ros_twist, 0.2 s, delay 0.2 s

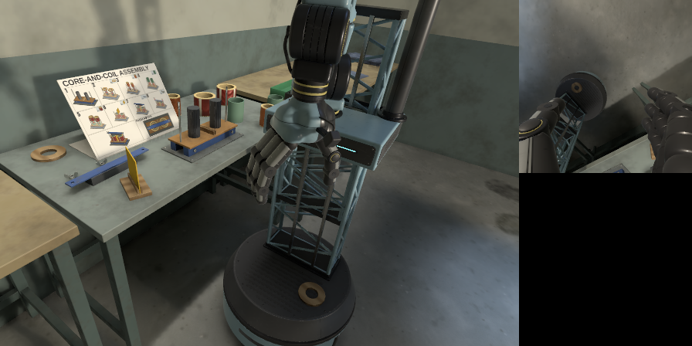R 448 127 1052, 1 0 -100, 78 -62 0, 140, tips 0 -83 176, 30 80 178, 0 81 178, -30 81 178. Base. Camera 947 332 1394, -73 -43 -53, -54 84 8

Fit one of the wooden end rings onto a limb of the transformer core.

twist: {linear: {x: 0.002, y: 0.001, z: -0.105}, angular: {x: 0.00, y: 0.00, z: 0.00}}
gripper: {position: 0.140}
thumb: {thumb_x: 0.000, thumb_y: 0.000, thumb_z: 0.000}
index: {index_x: 0.000, index_y: 0.000, index_z: 0.000}
middle: {middle_x: 0.000, middle_y: 0.000, middle_z: 0.000}
ring: {ring_x: 0.000, ring_y: 0.000, ring_z: 0.000}
cmd_vel: {linear: {x: 0.000, y: 0.000}, angular: {z: 0.00}}
